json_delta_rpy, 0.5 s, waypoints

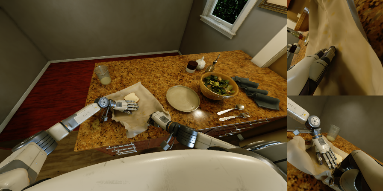R 327 -83 1047, 23 37 -90, 86 36 36, 0, tips 14 42 126, 19 54 127, 3 49 126, -13 47 122, -28 49 109. L 520 75 900, 27 -13 -95, 13 99 -10, 30, tips 56 -104 74, 27 -143 97, 4 -154 102, -18 -145 97, -40 -123 85. Base. Head -9 53. Camera 123 -12 1597, 59 -9 -80, -16 -99 0

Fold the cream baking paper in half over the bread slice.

{"right": {"position": {"x": 37.6, "y": 16.6, "z": 42.0}, "rotation": {"roll": -3.7, "pitch": 19.4, "yaw": 0.7}, "thumb": {"thumb_x": 3.0, "thumb_y": 20.8, "thumb_z": -7.7}, "index": {"index_x": 0.1, "index_y": -16.4, "index_z": -6.4}, "middle": {"middle_x": 1.3, "middle_y": -6.6, "middle_z": -3.4}, "little": {"little_x": -0.3, "little_y": 0.0, "little_z": -0.3}}, "left": {"position": {"x": 0.7, "y": 1.0, "z": -1.7}, "rotation": {"roll": 0.6, "pitch": -0.2, "yaw": 0.2}, "grip": 0.29, "index": {"index_x": 1.0, "index_y": 3.9, "index_z": 4.6}, "middle": {"middle_x": 0.8, "middle_y": 0.5, "middle_z": -0.4}, "ring": {"ring_x": -0.1, "ring_y": -0.2, "ring_z": -0.2}, "little": {"little_x": -0.1, "little_y": 0.0, "little_z": 0.0}}, "head": {"pan": -0.1, "tilt": 0.0}}
